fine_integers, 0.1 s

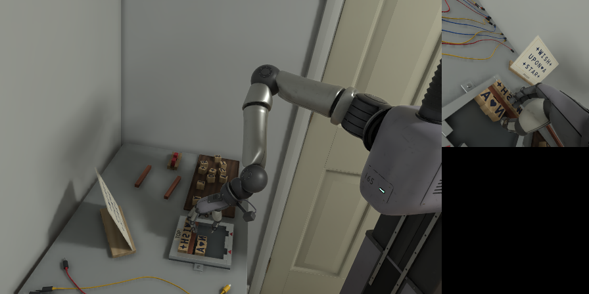R 448 -172 853, 5 -1 -100, 95 -30 5, 29, tips 13 19 104, 20 60 105, 6 60 105, -8 34 53. Base. Camera 681 500 1495, -30 -82 -48, -95 27 14
44830,-17219,85278,24986,18394,504,2869,1262,1902,10449,1983,6016,10508,559,6045,10538,-823,3377,5345,0,0,0

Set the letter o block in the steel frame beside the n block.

43456,-21406,85999,24514,19055,524,2901,1214,1862,10449,1980,6030,10506,555,6071,10535,-823,3390,5515,-2,2,3
